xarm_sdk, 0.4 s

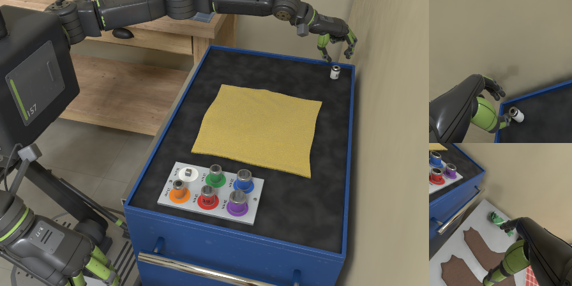R 443 -381 1065, 0 0 -100, 100 6 0, 96, tips 15 -12 123, 24 105 124, 6 106 125, -10 40 66, -21 39 60. L 755 455 1034, 31 13 -94, -88 -34 -34, 36, tips 15 -21 124, 24 -72 126, 6 -72 125, -10 -40 66, -22 -39 59. Base. Camera 750 -621 1674, -23 68 -70, 95 32 0
right.set_servo_cartesian([442.6, -380.8, 1065.3, 179.9, -0.1, 93.4])
right.set_gripper_position(850)
right.move_thumb(15.0, -12.3, 123.0)
right.move_index(23.8, 105.4, 124.3)
right.move_middle(6.1, 106.3, 125.3)
right.move_ring(-10.0, 39.9, 66.4)
right.move_little(-21.1, 39.1, 59.9)
left.set_servo_cartesian([754.7, 454.7, 1034.0, -160.4, 0.3, -68.9])
left.set_gripper_position(321)
left.move_thumb(15.1, -21.0, 124.0)
left.move_index(23.7, -72.4, 125.7)
left.move_middle(6.3, -72.1, 124.9)
left.move_ring(-9.6, -39.8, 65.7)
left.move_little(-21.7, -38.8, 59.4)
base.move(0.0, 0.0, 0.0)

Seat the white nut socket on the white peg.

right.set_servo_cartesian([442.5, -380.8, 1065.4, 179.9, -0.1, 93.4])
right.move_thumb(14.9, -12.0, 123.1)
right.move_index(23.1, 105.6, 124.3)
right.move_middle(5.9, 106.3, 125.3)
right.move_ring(-10.0, 39.9, 66.1)
right.move_little(-21.6, 39.1, 59.8)
left.set_servo_cartesian([754.6, 452.2, 1021.7, -160.4, 0.3, -68.9])
left.set_gripper_position(323)
left.move_thumb(15.2, -20.9, 124.0)
left.move_index(23.8, -72.2, 125.4)
left.move_ring(-9.7, -39.8, 65.6)
left.move_little(-21.5, -38.7, 59.4)
base.move(0.0, 0.1, 0.0)
